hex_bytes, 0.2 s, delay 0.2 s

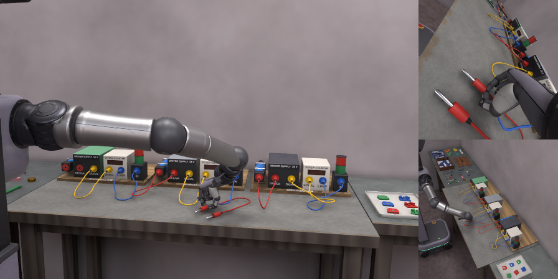R 2 464 1271, 0 100 0, -74 0 67, 0, tips 15 31 90, 16 44 91, 5 37 53, -9 36 47. Base. Camera 469, 0 19 98, 100 -1 0

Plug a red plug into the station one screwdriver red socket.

83E84D60D800800800FFF800800800800800800800800800800800800800800800
